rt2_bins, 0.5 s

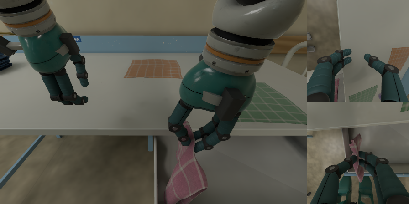R 366 -70 861, 11 9 -99, -1 -100 -9, 0, tips 0 -10 147, 12 7 148, -12 7 149. L 479 169 901, 39 0 -92, 92 0 39, 30, tips 0 24 146, 12 -23 147, -12 -23 147. Base. Head 0 34. Camera 197 0 1058, 83 0 -56, 0 -100 0

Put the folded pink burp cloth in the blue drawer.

0 134 131 99 180 122 126 255 128 128 128 128 128 128 128 128 128 128 128 128 128 128 128 195 128 128 128 128 128 128 128 128 128 128 128 128 128 128
